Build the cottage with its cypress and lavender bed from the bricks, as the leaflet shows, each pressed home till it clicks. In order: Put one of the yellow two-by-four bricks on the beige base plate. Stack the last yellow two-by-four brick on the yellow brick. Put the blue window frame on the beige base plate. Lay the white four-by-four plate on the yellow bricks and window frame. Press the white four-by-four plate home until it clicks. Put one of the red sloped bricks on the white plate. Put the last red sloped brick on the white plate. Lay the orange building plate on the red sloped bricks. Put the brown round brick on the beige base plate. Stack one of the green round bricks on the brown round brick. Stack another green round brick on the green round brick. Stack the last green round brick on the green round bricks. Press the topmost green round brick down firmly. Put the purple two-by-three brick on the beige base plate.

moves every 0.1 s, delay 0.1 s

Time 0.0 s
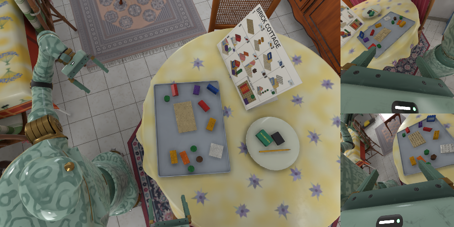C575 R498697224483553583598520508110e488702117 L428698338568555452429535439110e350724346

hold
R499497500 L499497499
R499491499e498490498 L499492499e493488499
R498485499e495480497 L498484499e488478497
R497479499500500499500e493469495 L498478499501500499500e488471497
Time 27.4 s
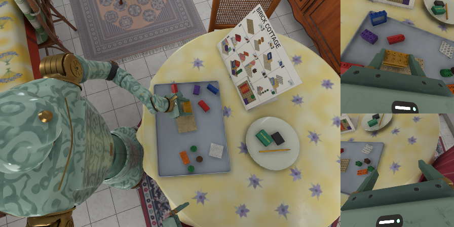C575 R525719202571564530540500408110e433695142 L528744323576564512516499401062e435722363

hold
hold
L501505500501499501500
L501508500
hold
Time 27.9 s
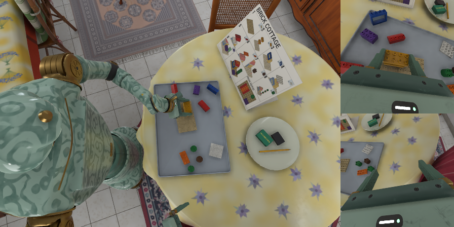C575 R525719202571564530540500408110e433695142 L528745323575565512516500401062e435722363

hold
hold
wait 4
L502503500
L502504501
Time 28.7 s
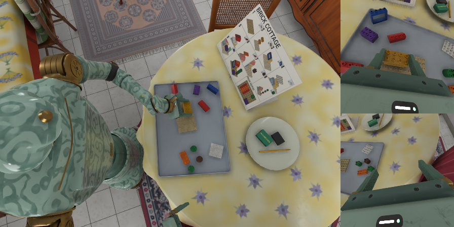C575 R525719202571564530540500408110e433695142 L528746323575565513517500401062e435722362

L502505501
L502507500
L502508500
L502510500
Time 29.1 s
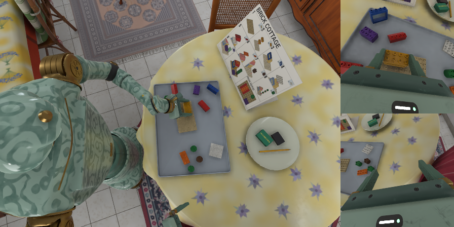C575 R525719202571564530540500408110e433695142 L528747323575564513517500401062e435722363

L502515500500500502500
L503519500
L503516500
L503516501500500503500
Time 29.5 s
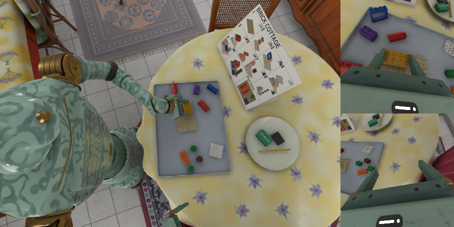C575 R525719202571564530540500408110e433695143 L528748323576564513517500401062e435722363

hold
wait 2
L502509500500500502500
L502504500500500501500
L502503500500500500500
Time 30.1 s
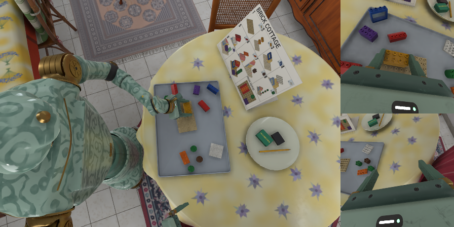C575 R525719202571564530540500408110e433695142 L528748323576564513517500401062e435722363

L502503500500500500510
hold
L501502500
L501502500
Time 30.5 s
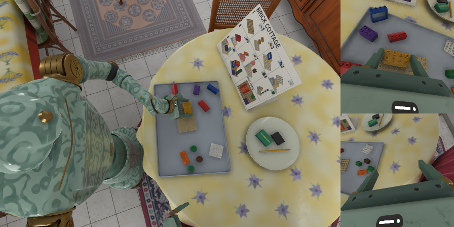C575 R525719202571564530540500408110e433695142 L528749323576564513517500401072e435722363

hold
hold
hold
L502493501500498500500
L505484503500496500500
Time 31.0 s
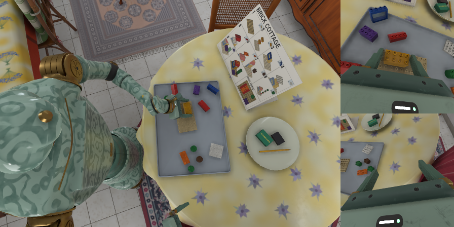C575 R525719202571564530540500408110e433695142 L528748324576564513517500402072e435722363

L513483510500491500500
L522487517500486500513
L529493523501484499500
L532497525501484499500
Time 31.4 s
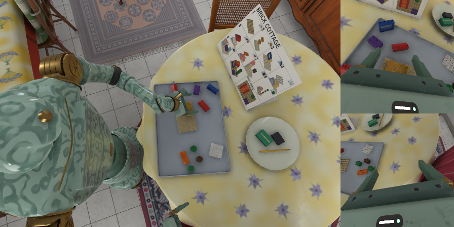C575 R525719202571564530540500408110e433695142 L535740329573564525533500405085e440723357

L533500526500484500500
L533501527500483500500
L533503527501483499500
L533505526501484499500
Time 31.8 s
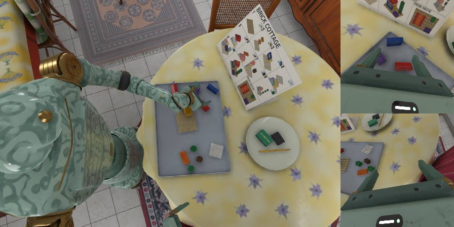C575 R525719202571564530539500408110e433695142 L550740342564563545558500418085e454720348

L532507525501484500500
L530509523500484500500
L523510516500487499500
L515509509500491499500
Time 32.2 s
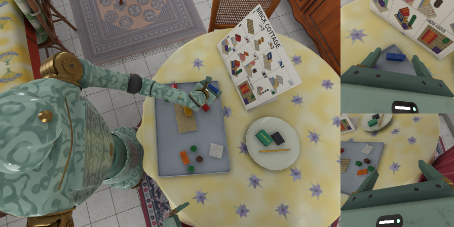C575 R525719202571564530539500408110e433695142 L560741351553562558573500432085e465715343

L509507504500495500500
L505506501500497500500
hold
hold
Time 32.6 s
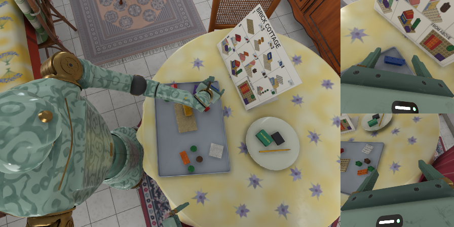C575 R525719202571564530540500408110e433695142 L562743353549562562578500438085e470712340

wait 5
L504504500
hold
L504503499
L504503499
hold
L503505499
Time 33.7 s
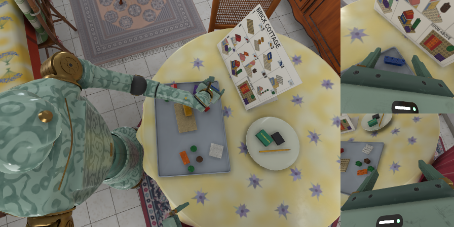C575 R525719202571564530540500408110e433695142 L563743353549561562578500438085e470712340

L503512499
L502518500
L503519499
L503516499
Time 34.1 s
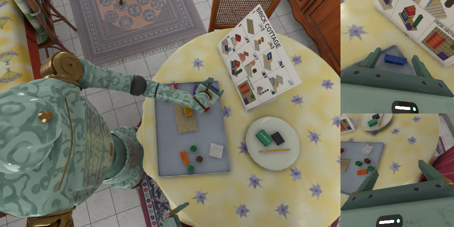C575 R525719202571564530540500408110e433695142 L562747353549561562578500438085e470712340

L504511499
L503508499500501501460
L503505498500501501460
L502503498500500500460
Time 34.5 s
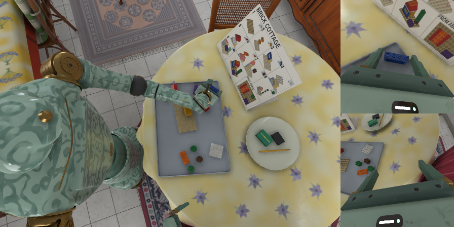C575 R525719202571564530540500408110e433695142 L562750353549562561578501437064e470712339

L503502498500500500490
L504503499500500500490
L504503500500500500490
hold
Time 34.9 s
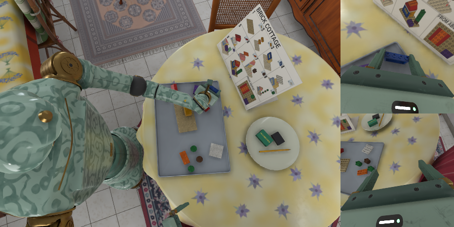C575 R525719202571564530540500408110e433695142 L562750352549561562578500437063e470712339

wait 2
L502491498500502500500
L499478496500504500500
L488470490500509500500
L477469482500514500500
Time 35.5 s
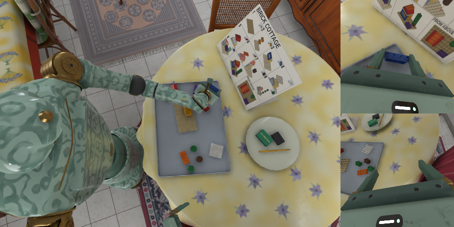C575 R525719202571564530540500408110e433695142 L561744352551561560576500435063e468713341

L468473476500517500500
L463480473500517501500
L461488471500517501500
L459494470500518500500
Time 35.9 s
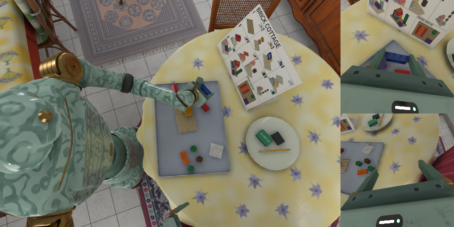C575 R525719202571564530540500408110e433695142 L545731341565562544556500417063e450723348

L458501468500518500500
L458508468500518501500
L462519471500518501500
L468530475499517501500
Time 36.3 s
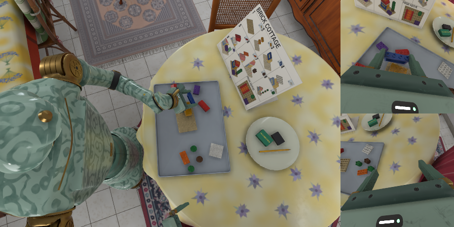C575 R525719202571564530540500408110e433695142 L528731329574562528535500406063e437726353

L479534483499513501500
L491532491499508500500
L498522496500504500500
L500512499
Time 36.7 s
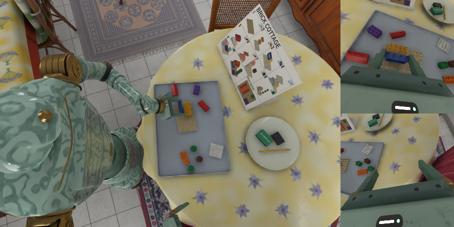C575 R525719202571564530540500408110e433695142 L518744322577562513517500401063e427723364

L501506500
hold
hold
hold
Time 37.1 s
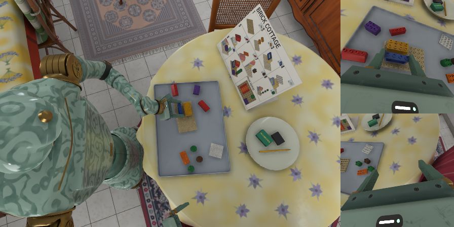C575 R525719202571564530540500408110e433695142 L518745322577562512516500401063e427723364

L502505500
L502508500500499500500
hold
hold
hold
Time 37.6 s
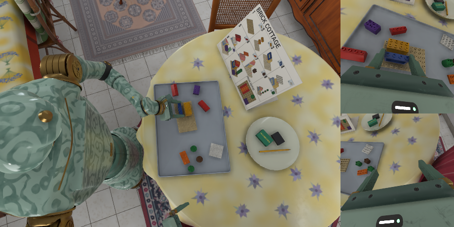C575 R525719202571564530540500408110e433695142 L518747322577562513517500401063e427723364

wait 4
L501503500501500500500
L501504500
L501505500
L502507500
L502508500500501501500
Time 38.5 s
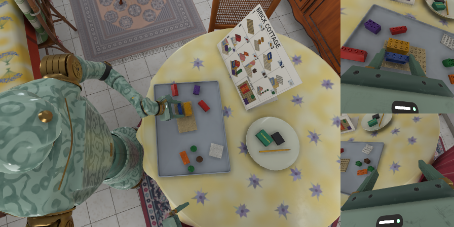C575 R525719202571564530540500408110e433695142 L518747322578562514517501401063e427723363

L502509500
L502512500500500502500
L502513500
L502512500
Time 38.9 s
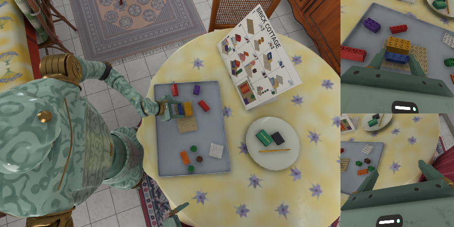C575 R525719202571564530540500408110e433695142 L518749322577562513517501401063e427723364

hold
hold
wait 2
L502507500500500502500
L501503500500500501500
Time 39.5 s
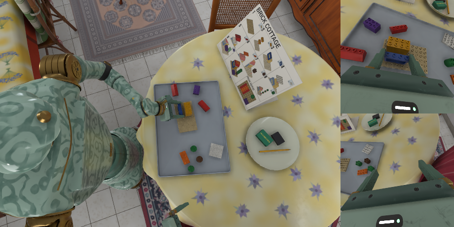C575 R525719202571564530540500408110e433695142 L518749322578561514517501401063e427723364

hold
L501502500501500500510
hold
L502502500
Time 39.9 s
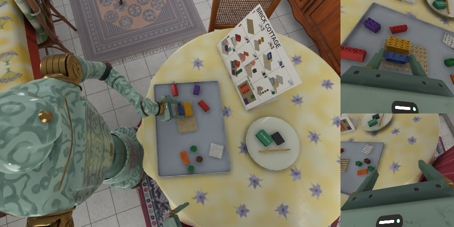C575 R525719202571564530540500408110e433695142 L518749322578561514517501401073e427723364

hold
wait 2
L503490498500501500500
L506478494500503500500
L518477481500506500500
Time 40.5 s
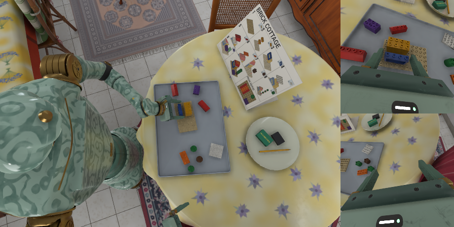C575 R525719202571564530540500408110e433695142 L519745321578561513516501401073e428723363

L530483467500509500513
L537491460500510501500
L539499457499510500500
L539504456499509500500
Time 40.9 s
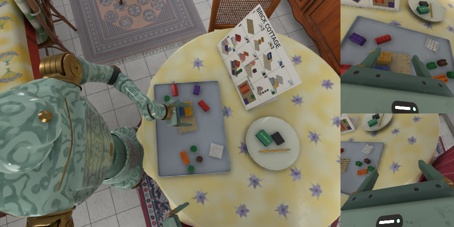C575 R525719202571564530539500408110e433695142 L529738309579562505505502400086e440724356

L539508456499509500500
L539511457500509500500
L539513457500510500500
L538516457499510500500
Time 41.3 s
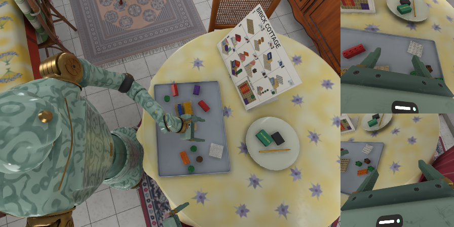C575 R525719202571564530539500408110e433695142 L545740290579561494492501400086e456720345

L536518459499510500500
L529518466499508500500
L521516475499507500500
L513513486499505500500
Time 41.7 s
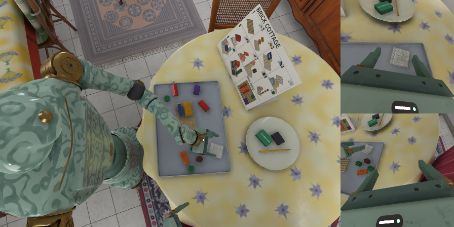C575 R525719202571564530539500408110e433695142 L560746273577561484479501402086e469713333

L507511494500503500500
hold
hold
L503504499
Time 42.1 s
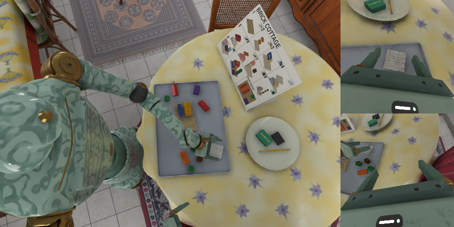C575 R525719202571564530540500408110e433695142 L562749270577561480474501403086e472711331

hold
hold
L502503499
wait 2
L503511499499501501500
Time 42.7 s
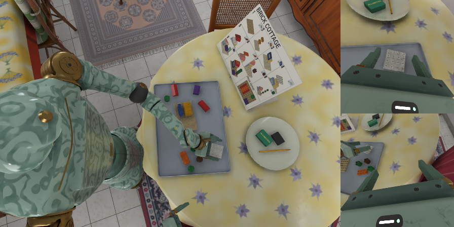C575 R525719202571564530540500408110e433695142 L563749270577561480474501403086e472711330

L504519498
L504520497
L504516498
L503511498
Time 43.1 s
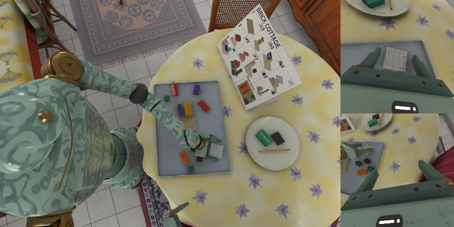C575 R525719202571564530540500408110e433695142 L563754269576561479473500404086e472711329

L502507498500501500460
L501505499500500500460
L501504500500500500460
L501503500500500500490
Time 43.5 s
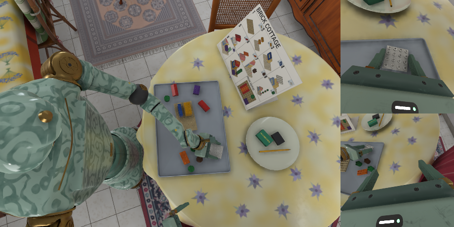C575 R525719202571564530540500408110e433695142 L563756269576561479473500404063e472711329

L502503499500500501490
L503503499500500501490
hold
hold
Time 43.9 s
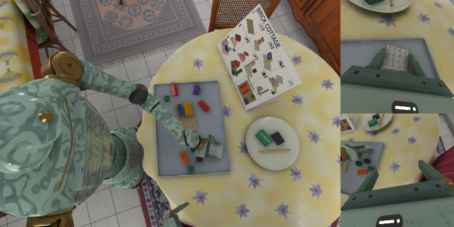C575 R525719202571564530540500408110e433695142 L563756270576561479473500404063e472711329

hold
L502492500
L500480503500499500500e489509513
L493474514500495500500
L485472525500493500500
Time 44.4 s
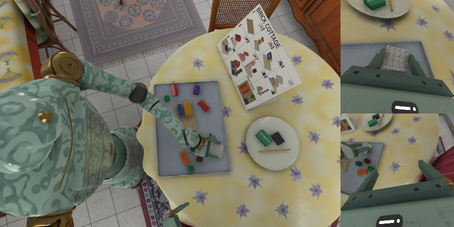C575 R525719202571564530540500408110e433695142 L561748272577561481476500403063e470713332

L479476532500492500500
L476482536500492500500
L474488539500492500500
L474491540500491500500
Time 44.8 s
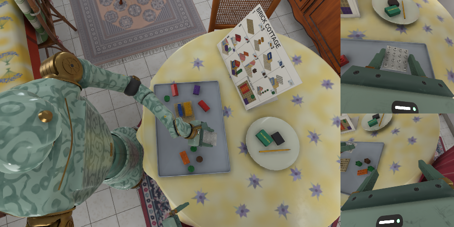C575 R525719202571564530540500408110e433695142 L550738287579561490488499401063e460718344

L473494540500491500500
L473496540501492501500
L472499540501492501500
L472502540500491501500e459508522
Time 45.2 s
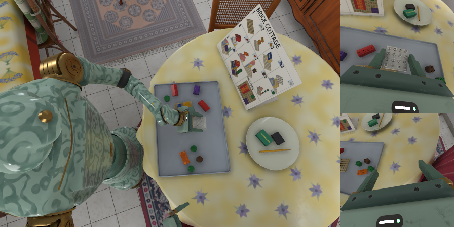C575 R525719202571564530540500408110e433695142 L539735303579561498498499400063e451721352

L472505541500490500500
L474509539500490500500
L481515529500492500500
L489519518500494501500
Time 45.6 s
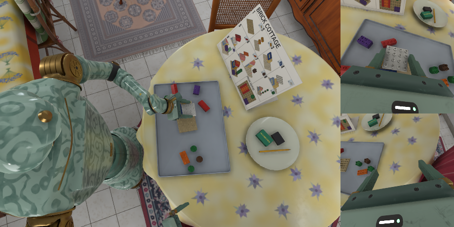C575 R525719202571564530540500408110e433694142 L527736320579561508512498401063e437722362

L495516508
L499511502
hold
hold
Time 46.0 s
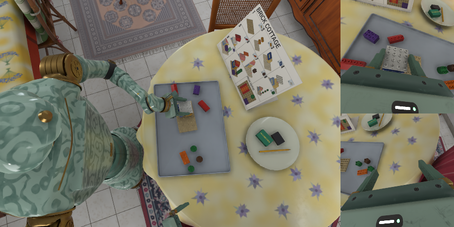C575 R525719202571564530540500408110e433695142 L525741323578562512516499401063e433722364

hold
L501506500501499500500
L501510500
L501508500
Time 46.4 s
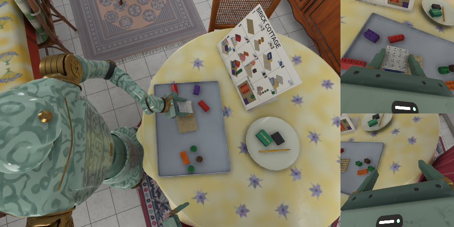C575 R525719202571564530540500408110e433695142 L524742323578561513516500401063e433722364

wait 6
L501503499
hold
L501504499500500499500
L502506500
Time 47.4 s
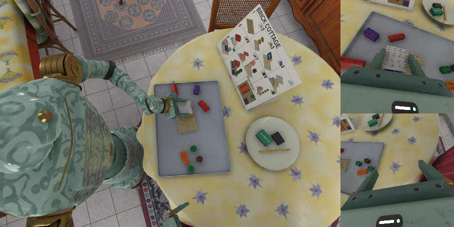C575 R525719202571564530540500408110e433695142 L524744323578561513517499401063e432722364

L502508500500500500500
L502510500499500502500
L502513500
L502516500
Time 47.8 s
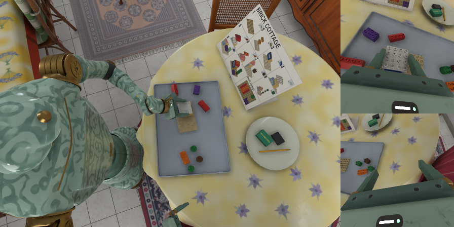C575 R525719202571564530540500408110e433695142 L524744323579560513517499401063e432722364

L502516500500500503500
hold
hold
hold
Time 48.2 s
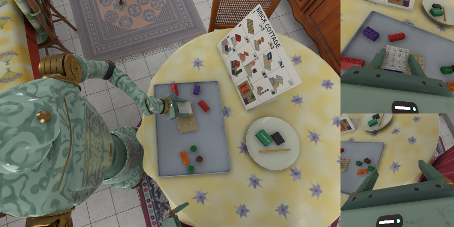C575 R525719202571564530540500408110e433695143 L524745323579560513517499401063e432722364

hold
L502508500500500502500
L501504500500500500500
L501503500
L501503500500500500510
hold
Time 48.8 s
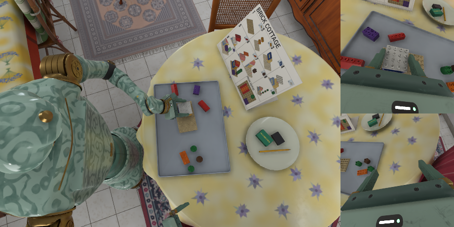C575 R525719202571564530540500408110e433695142 L524745323579560513517499401067e431722364

L502501500
L501495500
L500489499501500499500
L500493499
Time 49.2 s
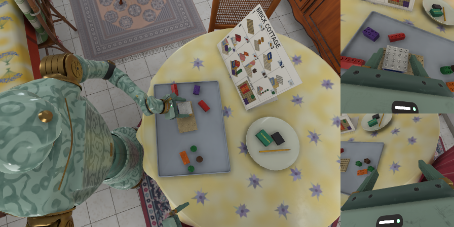C575 R525719202571564530540500408110e433695142 L524744323579560513517499401073e432722364

L501499500
hold
hold
L501502500500500500465
